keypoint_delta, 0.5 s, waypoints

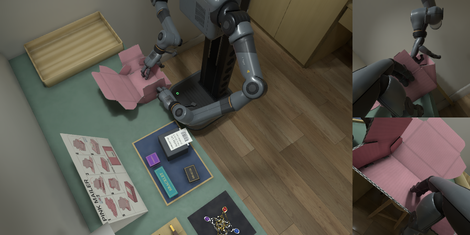R -142 1265 925, -1 100 -1, -81 -1 -58, 96, tips 16 -19 118, 29 105 124, 6 107 125, -13 40 66. L -78 1233 736, -32 85 42, 50 53 -68, 54, tips 17 -11 123, 27 -84 125, 6 -81 124, -13 -40 67. Base. Camera 2063, -1 90 45, 100 1 0

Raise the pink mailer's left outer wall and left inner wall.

R496512501506496504514506509t500502501i500502500m500485503r500499500 L480507519508504494505503504t500500500i500501499m500499500r500500500 B500500500
